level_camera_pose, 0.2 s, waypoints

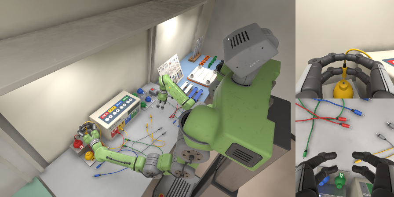R 141 876 861, 1 100 0, -35 0 -94, 33, tips 18 -25 131, 18 24 131, -18 24 130, -18 -25 131. L -390 819 603, -62 1 78, 78 -1 62, 0, tips 18 8 130, 18 -5 130, -18 -11 129, -18 10 129. Base. Camera 977, 2 68 73, 100 -3 0
R535719465501600500465500406033t500500500i500500500m500500500r500500500 L402705401438501578578499562000t500500500i500500500m500500500r500500500 B500500500

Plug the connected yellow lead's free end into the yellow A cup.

R535719465501600500465500406034m500501500 L402708400438501578578498562000t500481486i500529476m500526479r500474479
